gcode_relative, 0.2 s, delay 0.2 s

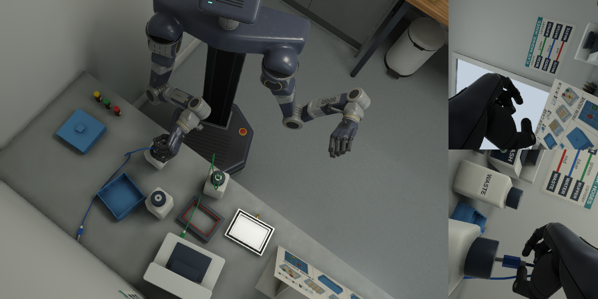R 436 -148 216, 40 -85 -35, 91 41 5, 9, tips 16 29 106, 18 62 109, 6 45 63, -10 43 56, -22 42 51. L 308 499 332, 82 22 -52, -55 55 -63, 14, tips 17 -26 107, 18 -67 108, 6 -43 74, -10 -40 66, -21 -39 60. Base. Camera 888 106 1652, -35 0 -94, -26 96 10

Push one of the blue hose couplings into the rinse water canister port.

T1 G91 G1 X0.0 Y0.0 Z0.0 A0.0 B0.0 C0.0 S9.4
T1 M100 (thumb) 0.9 0.0 1.0
T2 G91 G1 X0.0 Y0.0 Z0.0 A0.0 B0.0 C0.0 S14.0
